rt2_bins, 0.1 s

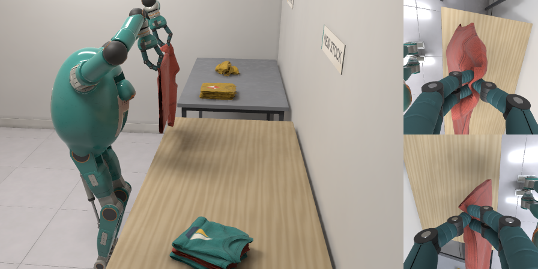R 333 -157 439, 33 0 -94, -94 1 -33, 0, tips 0 -8 145, 12 3 147, -12 4 146. L 331 145 478, 34 2 -94, 94 0 34, 0, tips 0 11 145, 12 -3 147, -12 -4 146. Base. Camera 684 -2121 945, -7 92 -39, 100 8 1

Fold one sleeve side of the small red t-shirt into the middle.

0 128 128 128 128 128 128 255 128 128 128 128 128 128 128 128 128 128 128 128 128 128 128 255 128 128 128 128 128 128 128 128 128 128 128 128
